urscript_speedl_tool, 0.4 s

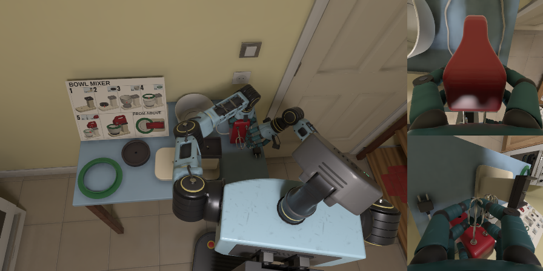R 242 1078 573, -61 79 -10, -78 -61 -12, 5, tips 18 -9 129, 19 12 131, -19 11 130, -19 -9 129. L 209 1100 689, 0 100 9, 99 -1 10, 66, tips 19 40 131, 19 -42 132, -19 -42 131, -19 41 131. Base. Camera 1244, 3 87 49, 100 -4 0

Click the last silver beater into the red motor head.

speedl(in_tool([0.000, 0.000, 0.000, 0.00, 0.00, 0.00]), a=5) # right
rq_move(226) # right
set_thumb([0.000, -0.055, 0.023]) # right
set_index([0.000, 0.080, 0.042]) # right
set_middle([0.000, 0.078, 0.039]) # right
set_ring([0.000, -0.075, 0.039]) # right
speedl(in_tool([-0.001, -0.001, 0.003, 0.00, 0.00, 0.00]), a=5) # left
rq_move(88) # left
set_thumb([0.000, 0.064, 0.008]) # left
set_index([0.001, -0.091, 0.015]) # left
set_middle([0.001, -0.093, 0.015]) # left
set_ring([0.001, 0.089, 0.015]) # left
set_base([0.000, 0.000, 0.000])
